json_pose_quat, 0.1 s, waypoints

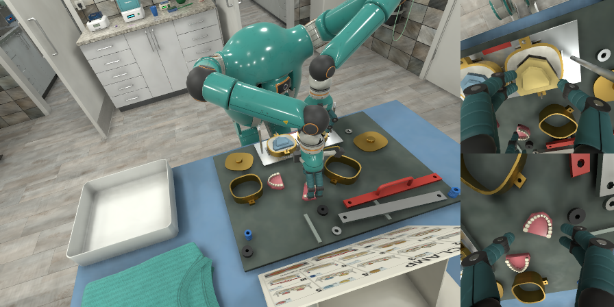R 590 -114 64, 0 0 -100, 95 -31 0, 74, tips 0 -46 145, 12 45 147, -12 45 146. L 409 21 76, -2 -2 -100, 42 90 -3, 64, tips 0 41 145, 12 -40 146, -12 -40 147. Base. Camera 988 -393 686, -71 12 -70, 33 93 -18
{"right": {"position": [0.590, -0.114, 0.064], "rotation": [0.000, 0.810, 0.586, 0.003], "gripper": 0.074, "thumb": [0.000, -0.046, 0.145], "index": [0.012, 0.045, 0.147], "middle": [-0.012, 0.045, 0.146]}, "left": {"position": [0.409, 0.021, 0.076], "rotation": [0.008, -0.218, -0.976, 0.012], "gripper": 0.064, "thumb": [0.000, 0.041, 0.145], "index": [0.012, -0.040, 0.146], "middle": [-0.012, -0.040, 0.147]}, "base": [0.000, 0.000, 0.000]}

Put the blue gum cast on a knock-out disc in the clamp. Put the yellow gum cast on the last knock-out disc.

{"right": {"position": [0.591, -0.114, 0.036], "rotation": [-0.001, 0.805, 0.593, 0.003], "index": [0.012, 0.046, 0.147]}, "left": {"position": [0.407, 0.021, 0.068], "gripper": 0.050, "thumb": [0.000, 0.005, 0.134], "index": [0.012, -0.011, 0.139], "middle": [-0.012, -0.010, 0.139]}, "base": [-0.001, 0.000, 0.000]}
